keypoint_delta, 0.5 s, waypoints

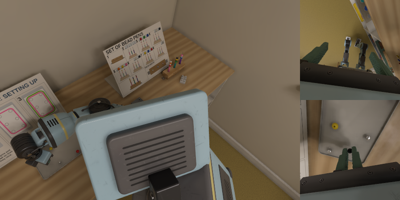R -409 924 243, -1 100 0, 96 1 -28, 11. L -127 697 -63, 0 100 0, 5 0 100, 110. Base. Camera 1741, 7 83 55, 100 -8 0

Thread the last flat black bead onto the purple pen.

R578466577511500496489499502 L500500500 B499500500
